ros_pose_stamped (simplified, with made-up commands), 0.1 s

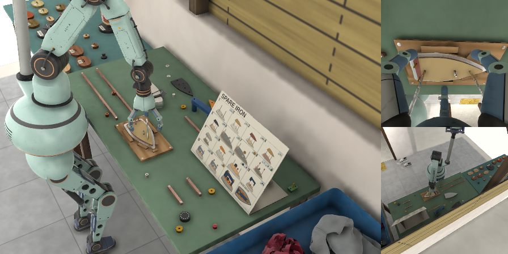R 256 -244 57, -2 -3 -100, -47 -88 3, 114, tips 0 -66 146, 56 32 147, -56 32 146. Base. Camera -342 -1620 1246, 40 67 -63, 86 -51 0
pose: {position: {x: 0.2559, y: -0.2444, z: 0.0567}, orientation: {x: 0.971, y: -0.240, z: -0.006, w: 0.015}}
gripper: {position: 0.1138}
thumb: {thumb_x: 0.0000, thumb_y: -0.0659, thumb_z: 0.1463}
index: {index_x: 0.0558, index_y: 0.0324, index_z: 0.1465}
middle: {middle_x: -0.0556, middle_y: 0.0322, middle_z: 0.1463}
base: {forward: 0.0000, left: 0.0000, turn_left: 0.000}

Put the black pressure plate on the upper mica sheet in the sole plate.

pose: {position: {x: 0.2561, y: -0.2448, z: 0.0836}, orientation: {x: 0.971, y: -0.239, z: -0.006, w: 0.015}}
gripper: {position: 0.0968}
thumb: {thumb_x: 0.0000, thumb_y: -0.0604, thumb_z: 0.1463}
index: {index_x: 0.0454, index_y: 0.0264, index_z: 0.1466}
middle: {middle_x: -0.0446, middle_y: 0.0257, middle_z: 0.1463}
